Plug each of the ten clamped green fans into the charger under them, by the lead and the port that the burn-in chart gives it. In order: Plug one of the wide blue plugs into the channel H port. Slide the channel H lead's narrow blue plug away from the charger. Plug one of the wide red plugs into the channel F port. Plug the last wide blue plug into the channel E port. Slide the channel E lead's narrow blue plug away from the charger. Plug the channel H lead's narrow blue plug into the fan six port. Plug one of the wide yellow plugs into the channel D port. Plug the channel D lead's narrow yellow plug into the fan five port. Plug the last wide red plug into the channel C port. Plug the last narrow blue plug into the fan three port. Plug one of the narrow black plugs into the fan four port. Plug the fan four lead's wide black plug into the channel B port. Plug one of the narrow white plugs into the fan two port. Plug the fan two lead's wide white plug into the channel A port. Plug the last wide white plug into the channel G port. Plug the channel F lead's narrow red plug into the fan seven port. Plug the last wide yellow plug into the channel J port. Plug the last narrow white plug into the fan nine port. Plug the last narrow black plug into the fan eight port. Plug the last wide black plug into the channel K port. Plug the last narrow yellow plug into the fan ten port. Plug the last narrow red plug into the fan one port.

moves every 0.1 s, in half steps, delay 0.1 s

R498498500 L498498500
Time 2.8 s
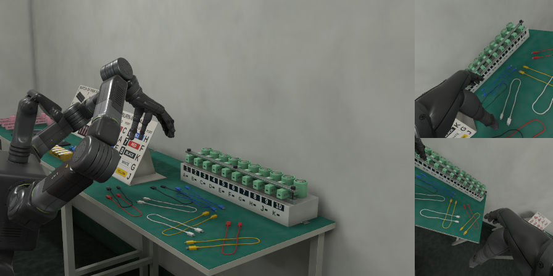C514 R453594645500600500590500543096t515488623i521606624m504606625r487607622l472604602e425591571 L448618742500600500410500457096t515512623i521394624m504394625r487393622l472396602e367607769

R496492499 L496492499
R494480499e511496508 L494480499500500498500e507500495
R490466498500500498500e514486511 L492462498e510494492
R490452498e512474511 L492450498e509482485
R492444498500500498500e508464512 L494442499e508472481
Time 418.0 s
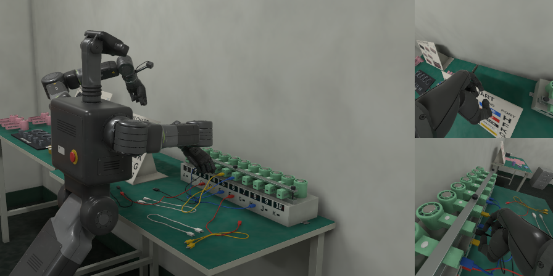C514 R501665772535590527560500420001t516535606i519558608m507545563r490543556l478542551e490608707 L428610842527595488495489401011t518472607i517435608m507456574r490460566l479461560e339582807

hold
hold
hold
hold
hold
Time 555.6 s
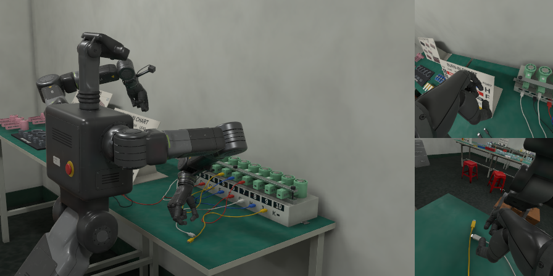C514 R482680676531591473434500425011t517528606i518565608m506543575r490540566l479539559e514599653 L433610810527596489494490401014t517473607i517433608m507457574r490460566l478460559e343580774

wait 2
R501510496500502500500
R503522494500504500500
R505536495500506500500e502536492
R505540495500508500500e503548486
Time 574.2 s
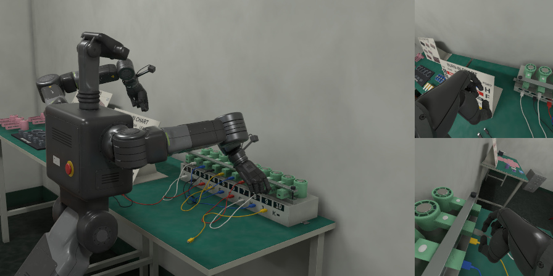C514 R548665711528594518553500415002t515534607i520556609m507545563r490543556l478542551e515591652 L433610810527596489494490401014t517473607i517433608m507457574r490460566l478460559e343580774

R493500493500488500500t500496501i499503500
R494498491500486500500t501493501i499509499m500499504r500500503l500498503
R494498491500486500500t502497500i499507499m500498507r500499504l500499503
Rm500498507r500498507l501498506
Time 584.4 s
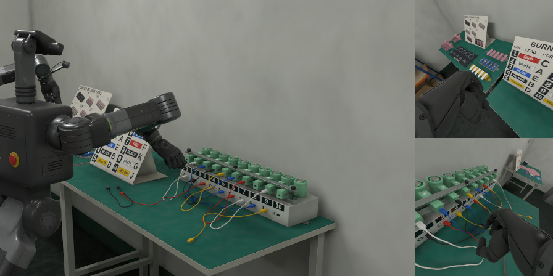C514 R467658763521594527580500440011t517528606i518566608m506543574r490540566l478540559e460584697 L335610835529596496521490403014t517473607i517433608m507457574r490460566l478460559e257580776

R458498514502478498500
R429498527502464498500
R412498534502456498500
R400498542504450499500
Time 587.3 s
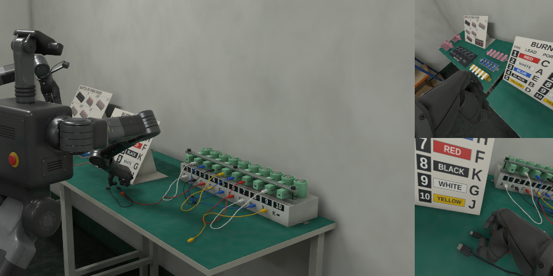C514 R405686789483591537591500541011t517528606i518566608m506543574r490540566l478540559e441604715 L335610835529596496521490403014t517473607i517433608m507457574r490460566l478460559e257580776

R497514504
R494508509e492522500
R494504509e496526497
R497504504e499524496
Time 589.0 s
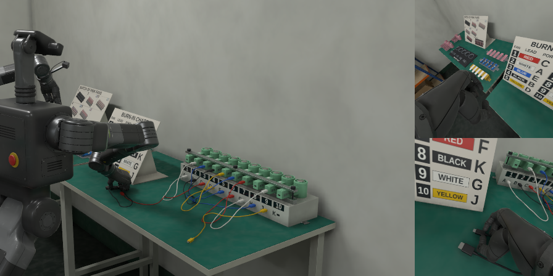C514 R404691791484591537591500540002t518533606i519558608m506543574r490540566l478540559e440612714 L335610835529596496521490403014t517473607i517433608m507457574r490460566l478460559e258580776

Rt501506497i501494496m500500497r500500497l501500497
Rt501508496i501493496m500500497
Rt500508496i501492496m500500497r500500497
Rt500508497m500500497r500500497l500500498
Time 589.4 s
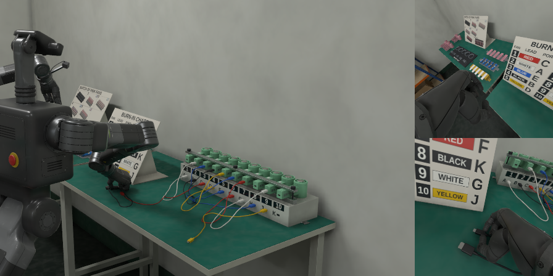C514 R404691791484591537591500540001t518534606i519557607m506543572r490540563l479540557e440613714 L335610835529596496521490403014t517473607i517433608m507457574r490460566l478460559e258580776

Rm500500497l500500498
Rm500500497r500500497l500501498
hold
Rm500500497r500501497l500501498
R500496498
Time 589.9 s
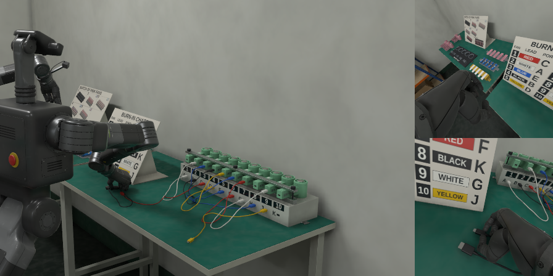C514 R404691791484591537591500540001t518534606i518558607m507544567r490540560l479540554e440612714 L335610835529596496521490403014t517473607i517433608m507457574r490460566l478460559e258580776

R500490498m500500497r500501498l500501498
R500482498
R500472498t500505497i501494497m500501498r500501499l500501498
R500462498t500503498i501496498l500500499
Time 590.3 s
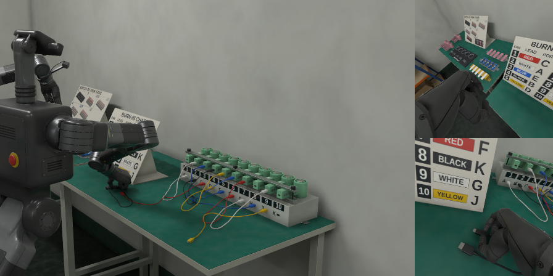C514 R404690791484591537591500540001t518534606i518558608m507544564r490541557l478542552e440612714 L335610835529596496521490403014t517473607i517433608m507457574r490460566l478460559e258580776

R500456498r499502499
R502456498t500503499m500500501r499501500l500500501
R499466496
R500478498
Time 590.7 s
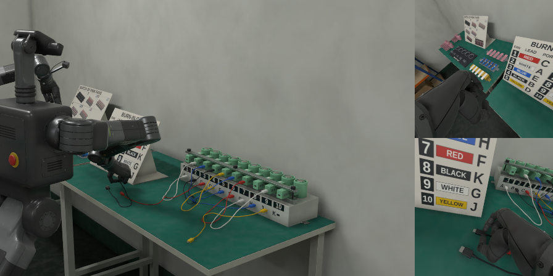C514 R404683791484591537591500540002t518534606i519558608m507544563r490542556l478542551e442607714 L335610835529596496521490403014t517473607i517433608m507457574r490460566l478460559e258580776

hold
hold
hold
R494492480500502500500
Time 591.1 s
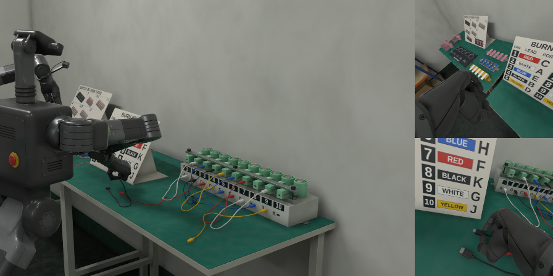C514 R404680791484591537591500540002t518534606i519558608m507544564r490542557l478542552e443606714 L335610835529596496521490403014t517473607i517433608m507457574r490460566l478460559e258580776

R487484463500504500500
R479474441502506500500
R474470426502508500500
R470468417500510500500t500504498i501495497
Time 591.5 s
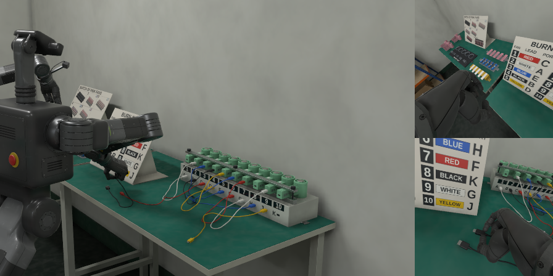C514 R402677784485591538593500538002t518534606i519558608m507544564r490542557l478542552e444604713 L335610835529596496521490403014t517473607i517433608m507457574r490460566l478460559e258580776

R468468414498512500500t500505498i501494497m500501499
R470466415498510500500i501493497r500501499
R470468417500510500500t501506497i501493496l501500499
R475472430500508500500t501507496i501492495
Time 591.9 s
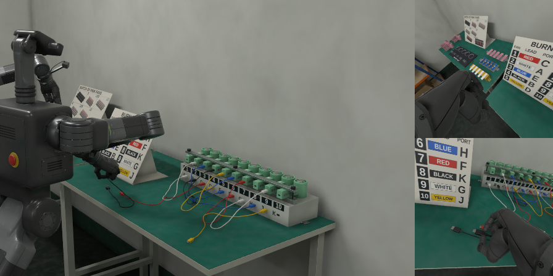C514 R396671767487591539595500532002t518534606i519557608m506545563r490543557l478542552e445602712 L335610835529596496521490403014t517473607i517433608m507457574r490460566l478460559e257580776

R480480445500506500500t501508496
R490488469500504500500
Rt500507497i501493496m500500499
Rt500504498i501495497
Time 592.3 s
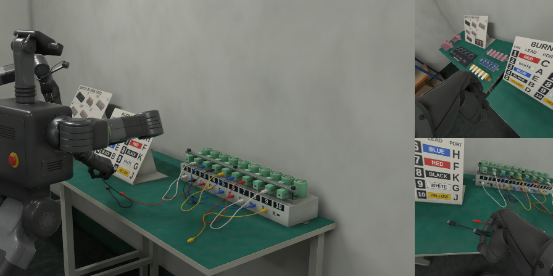C514 R393668758489591540596500528002t518534606i518557608m506545563r490543556l478542551e445602713 L335610834529596496521490403014t517473607i517433608m507457574r490460566l478460559e258580776

Rt500503499i501496498
Rm500499501l500500501
Rr500500501 B501496495
B504485482
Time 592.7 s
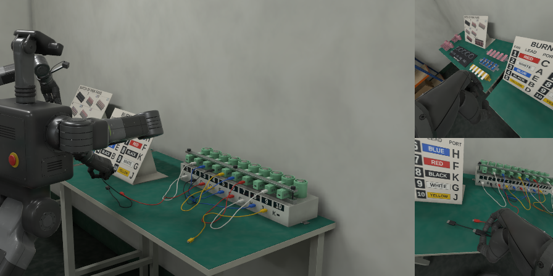C514 R393668759489591539596500528002t518534606i519557608m507545563r490543556l478542551e445602713 L335610835529596496521490403014t517473607i517433608m507457574r490460566l478460559e258580776

B508469463
B512455447
B514447438
B514447438
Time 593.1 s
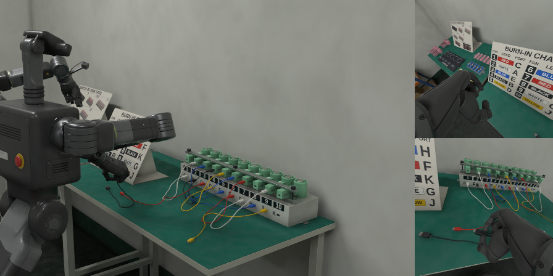C514 R414668747494591540599499516002t518534606i519557608m507544563r490543557l478542552e459602699 L366610829529595493510490401014t517473607i517433608m507457574r490460566l478460559e278579780

B512454446
B508467461
B504483480
hold
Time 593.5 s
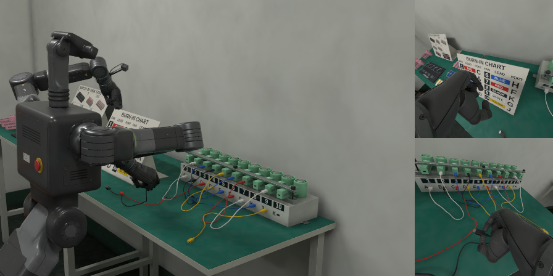C514 R441668730498591541600500503002t518534606i519557608m507544563r490543557l478542552e478602675 L405609818527596489496490401014t517473607i517433608m507457574r490460566l478460559e312580782

hold
hold
hold
hold
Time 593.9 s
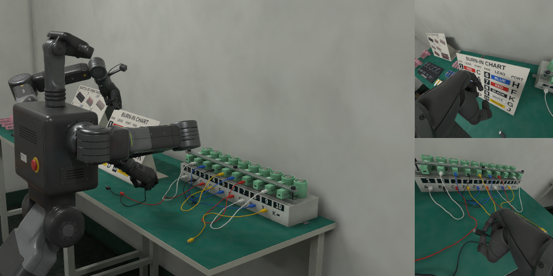C514 R439668731499591541600500503002t518534606i519557608m507544563r490543557l478542552e479602673 L403610819528595489496490401014t517473607i517433608m507457574r490460566l478460559e314580782

hold
hold
hold
hold
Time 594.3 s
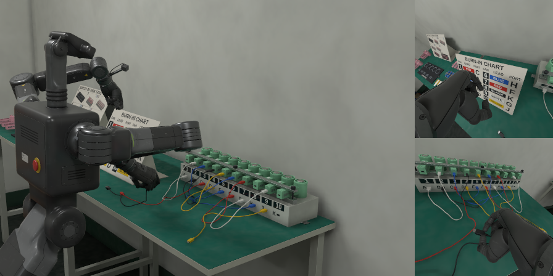C514 R441668730499591541600500502002t518534606i519557608m507544563r490543557l478542552e479602673 L404610818527596489495490401014t517473607i517433608m507457574r490460566l478460559e314580782

hold
R512496478496510499500
R527492454492522500500
R543488427487536502500e516472483
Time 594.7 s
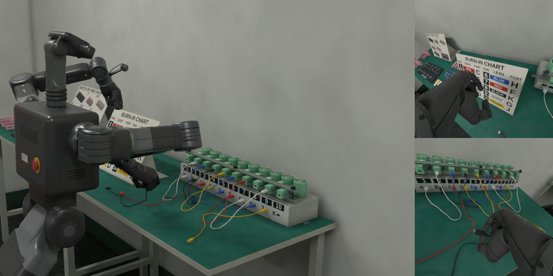C514 R442667728501592539600499499002t518534606i519557608m507544563r490543557l478542552e480602673 L404610818527596489496490401014t517473607i517433608m507457574r490460566l478460559e314580782

R555486407483546503500e516438481
R563484396479554504500t501504498i501495497e517422475
R563484396478556506500t501505498i501494497r500500499e527440458
R566486395480556508500t501506497m500501500e529442447
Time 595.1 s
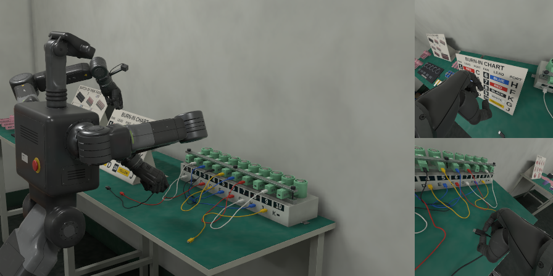C514 R454665708510596526593500464002t518534606i519557608m507544563r490543557l478542552e485590666 L404610818527596489495490401014t517473607i517433608m507457574r490460566l478460559e314580782

R566486393482554511500t500507497i501493496l500500499e526436438
R566484393482552511500t500508496i501492495m500501499e531442425
R564484392484548511500r500500499e534466409 Le498496498
R564488392487544512500e535484395
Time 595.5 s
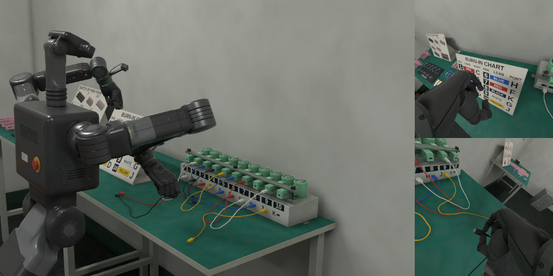C514 R465663690510599513578500438002t518534606i518557608m507545563r490543556l478542551e489582656 L404610818527596489495490401014t517473607i517433608m507457574r490460566l478460559e314579782

R566488393490538510500 Le500510502
R564486394493530507500
R564490394493524505500t500507497i501493496
R562492392495522505500t500506497
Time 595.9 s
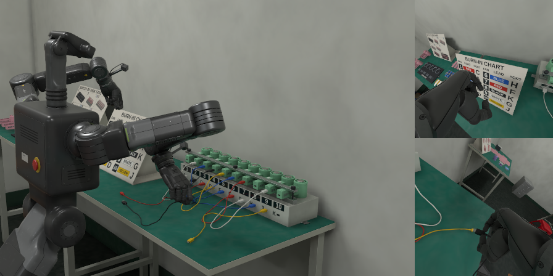C514 R478661670506600505561500421002t518534606i518557608m507545563r490543556l478542551e496579633 L404610818527596489496490401014t517473607i517433608m507457574r490460566l478460559e314580782

R564492392497520506500t500505498i501494497
R564492394497518504500t500504498i501495497
R565490399498518502500t500505498
R574488415498518500500i501494496
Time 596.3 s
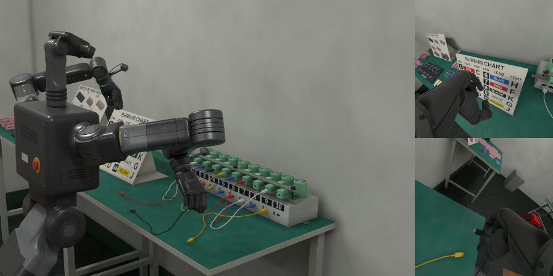C514 R490659649503600502551501414002t518534606i518557608m507545563r490543556l478542551e495579606 L404610818527596489496490401014t517473607i517433608m507457574r490460566l478460559e314580782

R580486446501516496500t501507497i502493496
R571484512504508489500t501507496i502492495
R553486574505500483500t501508496
R536486615508494479500t501509496i501491495
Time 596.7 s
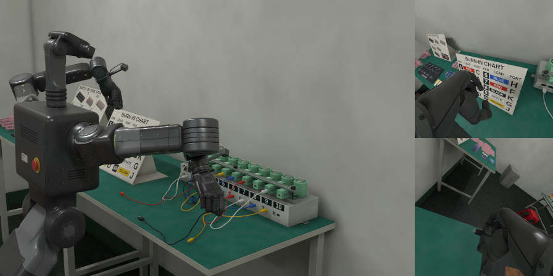C514 R504657643506600504543501410002t518534606i519557608m507545563r490543556l478542551e491581591 L404609818527596489496490401014t517473607i517433608m507457574r490460566l478460559e314580782

R527488623508492481500t501508497i501491496
R525488623510492482500t501509496i501491495
R524490619510490482500
R524490617512492482500t500508496i501492495
